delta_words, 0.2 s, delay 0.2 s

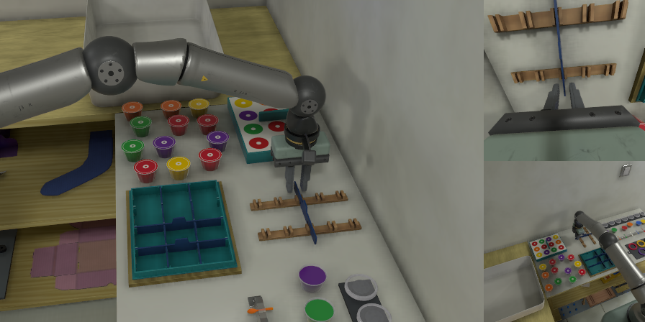R 123 815 998, -1 100 4, -99 0 -17, 20. Camera 843, 1 60 80, 100 -1 0

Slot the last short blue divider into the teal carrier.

R up 8 near 1 tipaway 0
